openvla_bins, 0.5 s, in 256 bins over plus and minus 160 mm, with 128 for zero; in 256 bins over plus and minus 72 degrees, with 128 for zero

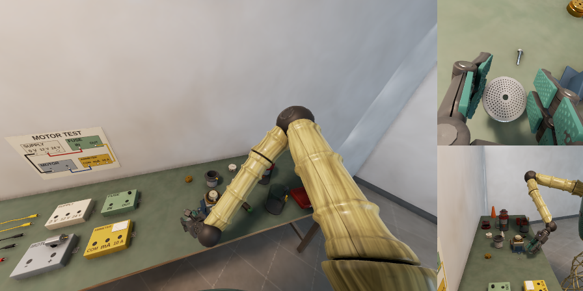R -140 361 712, -46 23 86, 79 -34 52, 52. Base. Camera 1618, 0 -83 -56

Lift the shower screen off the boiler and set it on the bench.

125 156 144 128 127 127 97 128 128 128
